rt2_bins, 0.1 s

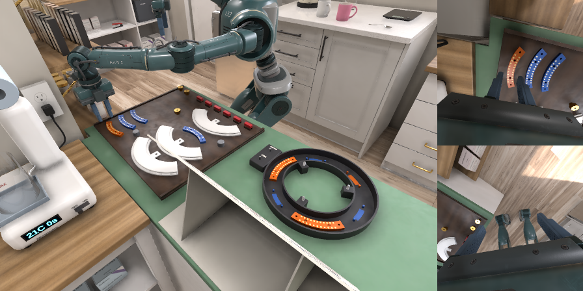R 415 -28 233, 0 0 -100, 0 -100 0, 110. L 599 441 80, 0 0 -100, -77 -64 0, 30. Base. Camera 192 1206 559, 1 -76 -65, -100 4 -5

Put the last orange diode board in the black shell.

0 128 128 128 128 128 128 0 128 128 123 128 128 128 186 128 128 128
